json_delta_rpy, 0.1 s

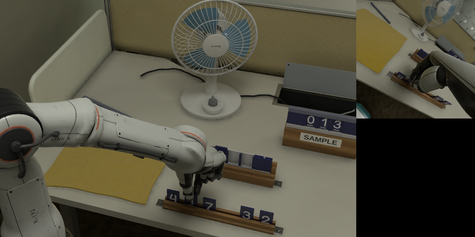R 483 -46 73, -1 1 -100, 96 29 -1, 0, tips 22 56 177, 33 77 178, 9 77 178, -14 58 81, -31 59 74. Base. Camera -326 -580 1046, 65 46 -60, 57 -82 -1

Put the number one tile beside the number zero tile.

{"arm": {"position": {"x": 0.6, "y": 0.0, "z": 13.8}}}
